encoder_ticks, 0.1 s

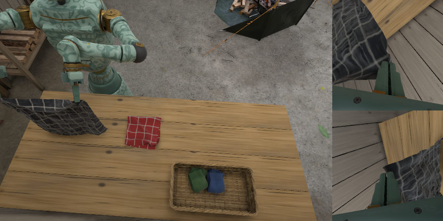R joints 117 39 -87 104 102 -100 6, 585 -169 1207, 66 0 -75, -75 0 -66, 1. L joints 101 38 -65 105 102 -118 46, 582 181 1208, 66 0 -75, 59 61 52, 2. Torso joints 330. Base. Camera 990 580 1900, -48 -2 -88, -6 100 1
3382,2495,1054,3228,3209,909,2115,1,3196,2483,1304,3240,3204,703,2573,2,330,0,0,2048

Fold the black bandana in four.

3380,2512,1041,3275,3225,898,2148,0,3190,2505,1287,3288,3232,693,2612,0,330,0,0,2048
